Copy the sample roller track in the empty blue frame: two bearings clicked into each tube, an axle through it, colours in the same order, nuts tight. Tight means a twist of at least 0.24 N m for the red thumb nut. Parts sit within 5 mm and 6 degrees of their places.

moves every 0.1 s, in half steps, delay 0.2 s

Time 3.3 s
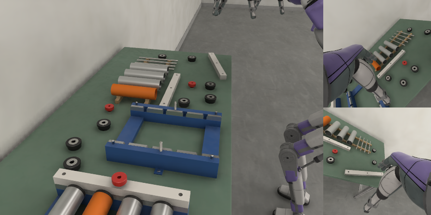C531 R617560556500600500412500548096t515488623i521606624m504606625r487607622e646527617 L563549482500600500588500452096t515512623i521394624m504394625r487393622e618549425

hold
B502501501
B506505504
B511511508
B516516512
B522520515
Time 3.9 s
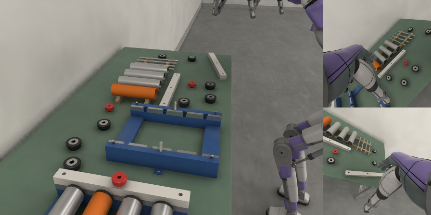C531 R615560555500600500412500547096t515488623i521606624m504606625r487607622e644527617 L562548480500600500588500453096t515512623i521394624m504394625r487393622e617549425

B527525518
B530529521
B533532524
B536534526
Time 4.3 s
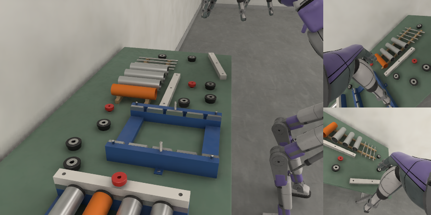C531 R600560547500600500410500543096t515488623i521606624m504606625r487607622e628527611 L551548470500600500590500457096t515512623i521394624m504394625r487393622e610549418

B538536527
B539538527
B538537527
B537536527
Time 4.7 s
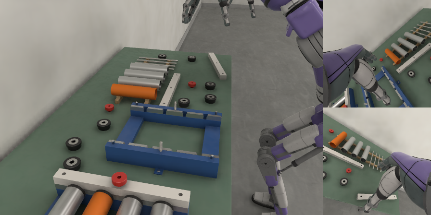C531 R574560531500600500406500535096t515488623i521606624m504606625r487607622e594527595 L532549449500600500594500466096t515512623i521394624m504394625r487393622e594549401

B537536527
B535533524
B533531523
B528527520
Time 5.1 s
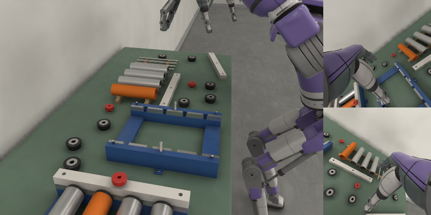C531 R552560514500600500404500527096t515488623i521606624m504606625r487607622e567527581 L517549430500600500596500473096t515512623i521394624m504394625r487393622e583549387

B523522517
B519518513
B515513510
B509508506
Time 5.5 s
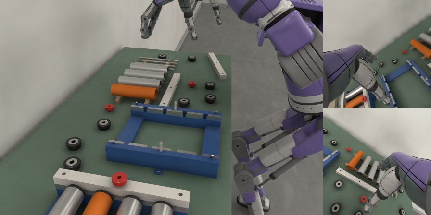C531 R540560503500600500402500522096t515488623i521606624m504606625r487607622e553527571 L508549417500600500598500478096t515512623i521394624m504394625r487393622e577549379

hold
hold
hold
hold
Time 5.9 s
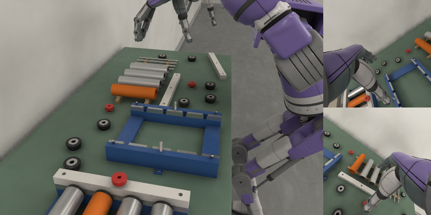C531 R536560500500600500402500521096t515488623i521606624m504606625r487607622e546527567 L506549413500600500598500479096t515512623i521394624m504394625r487393622e575549375

hold
hold
hold
R478508516501498491500e511496526 L507504517506506500500t500498501i500502501m500503500r500503500
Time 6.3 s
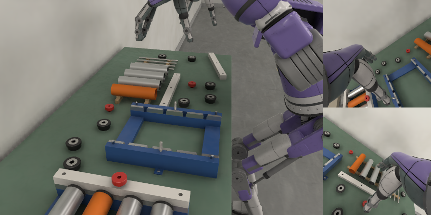C531 R536560500500600500402500521096t515488623i521606624m504606625r487607622e546527567 L506549413500600500598500479096t515512623i521394624m504394625r487393622e575549375

R453516533502498480500e521492550 L512508534515512500500t500492501i500508501m500508500r500509500
R432522550501496471500e528492556 L517512549522518500500t500489501i500511501m500512500r500512500
R420526558502494469500e528492551 L521516561526522500500t500488500i500513500m500512500r500512500
R413528567501496467500e518502538 L522520569529524501500t500488500i500511500m500512500r500512500
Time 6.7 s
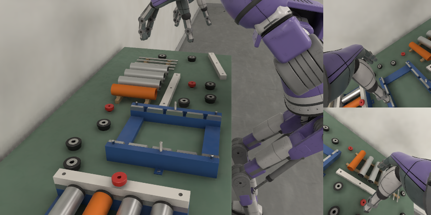C531 R530562505511599501402510520096t515488623i521606624m504606625r487607622e549526572 L508550419500600507596502474091t515507624i521401626m504399625r488400622e575552375

R415528571501496467500e501524523 L521520569529524501500t500488500i500511500m500512500r500512500
R415534577502496469500e494534516 L521524576528526504500t500493500i500503500m500502500r500506500
R424534578502496473500 L517526577526528504500t501480498i500511499m500505499r500504500
R434534584502496480500 L517528582525528507500t500498500i500503500m500503500
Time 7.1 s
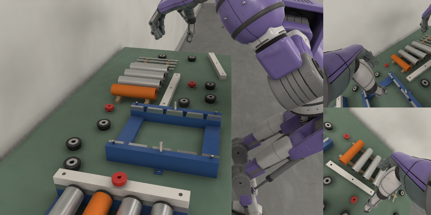C531 R512568520536593502408535516096t515488623i521606624m504606625r487607622e552527580 L513554434502596527590510458061t515492624i521415626m504415625r488415622e573561375

R450534588501498487500 L513530583523528508500t500489499i500508500m500507500
R478532596501500502500 L511534589524528510500t499507501i500497501m500501501
R508526601500502520500 L508536590520526511500i500497500
R545518587500504535500 L505536589516526513500
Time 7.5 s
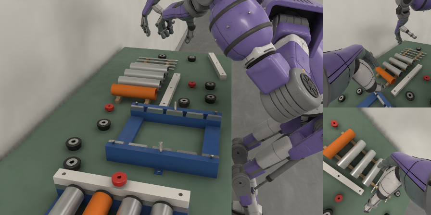C531 R500576538548587503413548514096t515488623i521606624m504606625r487607622e551534583 L516560453505590543578523442045t515481624i521422625m504419625r488417622e572570377

R574508567497506545500 L502536586513526514500e484486503
R581502542497508545500 L496536582511524515500e461510516
R572500526497506538500 L493538581508522514500e441546536
R556500515498504531500 L487540583506524515500e429566554
